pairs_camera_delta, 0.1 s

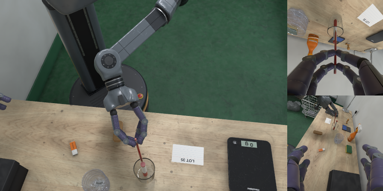R -477 80 757, 77 51 39, -2 63 -78, 151, tips 22 -87 176, 22 87 176, -22 87 176, -22 -87 176. L -29 143 798, 33 94 7, 93 -34 14, 0, tips 22 9 175, 22 -7 175, -22 -11 177, -22 12 177. Camera 981, -7 -54 -84

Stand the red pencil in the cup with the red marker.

R: position x=+0 y=+0 z=+0 | L: position x=+2 y=+18 z=+27 rotation rx=+0.0 ry=+0.0 rz=+0.1 thumb thumb_x=+0 thumb_y=-2 thumb_z=-1 index index_x=+0 index_y=+3 index_z=-2 middle middle_x=+0 middle_y=+7 middle_z=-2 ring ring_x=+0 ring_y=-7 ring_z=-2
